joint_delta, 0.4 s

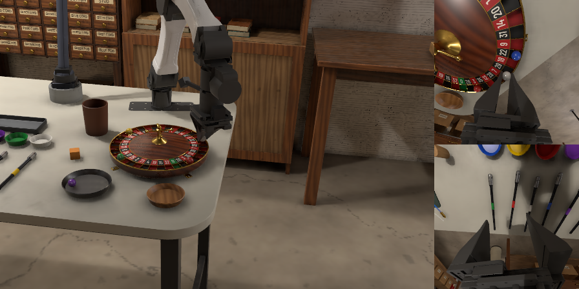R joints 1 26 71 84 92 -2, 399 -299 127, -2 -3 -100, -6 100 -3, 75. L joints -19 24 90 66 90 1, 372 409 56, 0 -1 -100, -34 94 0, 17. Camera 1506 332 621, -88 9 -46, 8 100 4

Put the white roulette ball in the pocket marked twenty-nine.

L494498511490499498498
